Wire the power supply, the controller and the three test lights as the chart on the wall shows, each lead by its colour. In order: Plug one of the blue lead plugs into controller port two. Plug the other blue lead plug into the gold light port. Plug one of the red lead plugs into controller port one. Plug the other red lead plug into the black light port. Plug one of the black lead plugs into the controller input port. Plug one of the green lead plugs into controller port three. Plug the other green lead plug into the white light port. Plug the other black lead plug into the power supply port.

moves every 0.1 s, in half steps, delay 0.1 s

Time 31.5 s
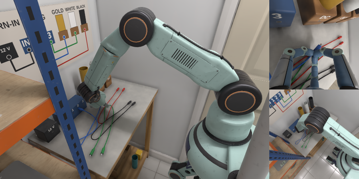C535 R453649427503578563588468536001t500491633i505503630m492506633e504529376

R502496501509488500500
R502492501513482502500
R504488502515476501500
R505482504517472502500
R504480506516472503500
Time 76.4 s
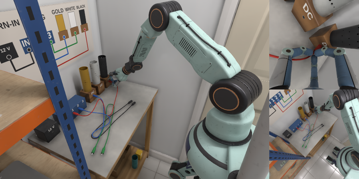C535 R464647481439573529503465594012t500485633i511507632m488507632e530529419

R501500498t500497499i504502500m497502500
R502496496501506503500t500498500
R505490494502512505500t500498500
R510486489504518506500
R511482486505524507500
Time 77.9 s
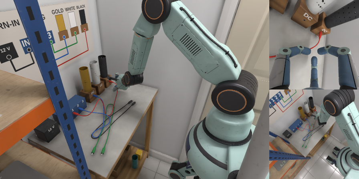C535 R475639460462561570561460568021t500482632i516509632m484509632e522517397

R519504438500538500500
R519506438496538498500
R515508441494538499500
R514510444493536501500
R512512448491536500500
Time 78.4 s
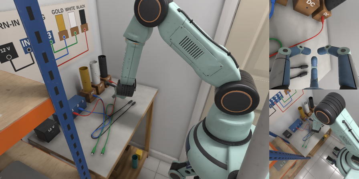C535 R482640441491563577582460541021t500482632i516509632m484509632e514517382

R511512454489536499500
R509512458488536501500
R509512464487536500500
R508514470486534502500
R505514476485532504500
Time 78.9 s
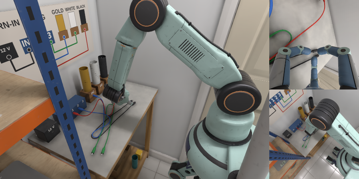C535 R486643430513569571591463519021t500482632i516509632m484509632e511519378

R502512483487530505500
R500510491489524504500
R502508496492518503500
R500506500495512502500
R500504500497506501500
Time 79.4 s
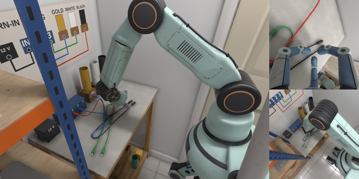C535 R487647426527577558595468499021t500482632i516509632m484509632e510520379

hold
R500500500500502500500
hold
hold
R511502519500504500500
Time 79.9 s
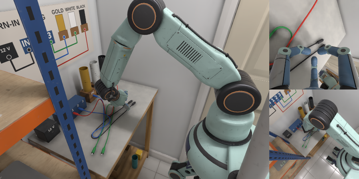C535 R487647426529578556595468496021t500482632i516509632m484509632e510521379

R520506536500510500500
R521510539500512500500
R516512530500510500500
R512514521502510501500
R509516518502510501500
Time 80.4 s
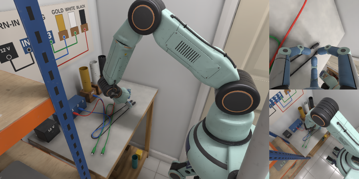C535 R491649433533578554594468489021t500482632i516509632m484509632e510523384

R507520512500506500500
R505524509
R504524506
R501518503
R502512501
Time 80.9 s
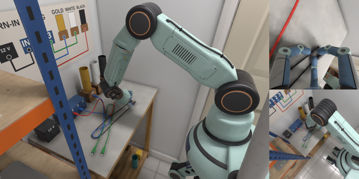C535 R493655436535578552593468484020t500482632i516509632m486510631e508528388

R502510501500500500500t500505501i496498501m502497502
Ri496498500
Ri496498500m502496501
Rt500504501i495497500m502496501
Rt500504500m502496501
